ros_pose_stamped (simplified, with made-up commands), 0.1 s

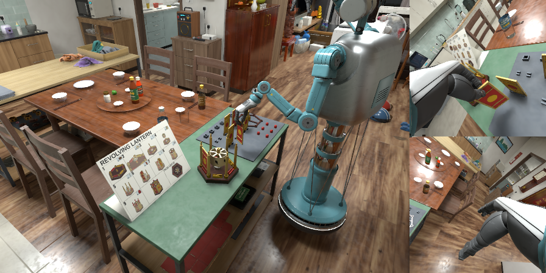R 460 -109 691, 0 0 -100, 100 0 0, 96, tips 15 -12 123, 21 106 124, 4 106 125. L 295 519 201, 2 5 -100, -25 -97 -6, 0, tips 16 -40 125, 21 -55 126, 4 -55 125. Base. Camera -550 1433 927, 65 -51 -55, -62 -79 0
right_pose: {position: {x: 0.4598, y: -0.1088, z: 0.6908}, orientation: {x: -0.707, y: -0.707, z: 0.001, w: 0.001}}
right_gripper: {position: 0.0960}
right_thumb: {thumb_x: 0.0150, thumb_y: -0.0120, thumb_z: 0.1231}
right_index: {index_x: 0.0212, index_y: 0.1056, index_z: 0.1243}
right_middle: {middle_x: 0.0040, middle_y: 0.1063, middle_z: 0.1253}
left_pose: {position: {x: 0.2953, y: 0.5191, z: 0.2008}, orientation: {x: -0.992, y: 0.125, z: -0.007, w: 0.027}}
left_gripper: {position: 0.0000}
left_thumb: {thumb_x: 0.0156, thumb_y: -0.0402, thumb_z: 0.1246}
left_index: {index_x: 0.0209, index_y: -0.0548, index_z: 0.1263}
left_middle: {middle_x: 0.0044, middle_y: -0.0553, middle_z: 0.1248}
base: {forward: 0.0000, left: 0.0000, turn_left: 0.000}

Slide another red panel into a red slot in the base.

right_pose: {position: {x: 0.4598, y: -0.1087, z: 0.6908}, orientation: {x: -0.707, y: -0.707, z: 0.001, w: 0.001}}
left_pose: {position: {x: 0.2901, y: 0.5372, z: 0.2048}, orientation: {x: -0.998, y: 0.047, z: -0.001, w: 0.030}}
left_thumb: {thumb_x: 0.0182, thumb_y: -0.0556, thumb_z: 0.1187}
left_index: {index_x: 0.0203, index_y: -0.0449, index_z: 0.1231}
left_middle: {middle_x: 0.0040, middle_y: -0.0505, middle_z: 0.1231}
base: {forward: -0.0002, left: 0.0002, turn_left: 0.000}
